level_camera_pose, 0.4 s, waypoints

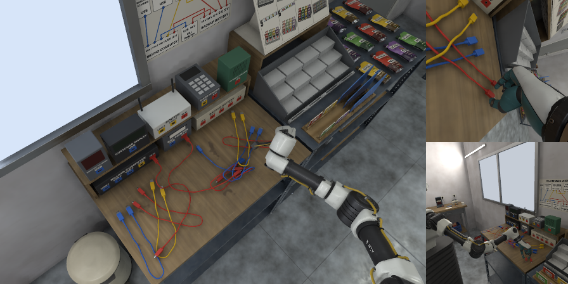R 341 1106 642, 35 94 -1, 5 0 100, 14, tips 15 26 124, 15 67 126, 7 43 74, -10 40 66, -22 39 59. Base. Camera 1967, 4 86 51, 100 -5 0
R585777411535594499505500600014t500500500i500500500m500500500r500500500l500500500 B500500500

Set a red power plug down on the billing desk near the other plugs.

R585780411535594498506500600014t500499500m499500500r500501500l500500499
